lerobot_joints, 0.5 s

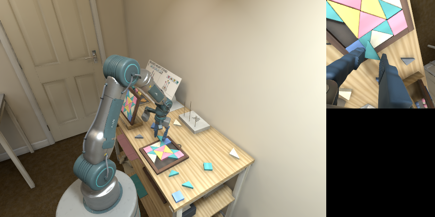R joints 1 25 117 16 42 -32, 489 38 61, -6 18 -98, -33 93 19, 40. Torso joints 142. Base. Camera -205 -511 840, 68 49 -55, 58 -82 -1
{"j1.pos": 0.9, "j2.pos": 25.3, "j3.pos": 117.0, "j4.pos": 15.6, "j5.pos": 42.0, "j6.pos": -32.3, "grip.pos": 44, "t1.pos": 142.2, "forward.pos": 0.0, "left.pos": 0.0, "turn_left.pos": 0.0}

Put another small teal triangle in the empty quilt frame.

{"j1.pos": 13.7, "j2.pos": 14.7, "j3.pos": 138.0, "j4.pos": 23.3, "j5.pos": 28.4, "j6.pos": -14.9, "grip.pos": 38, "t1.pos": 142.2, "forward.pos": 0.0, "left.pos": 0.0, "turn_left.pos": 0.0}
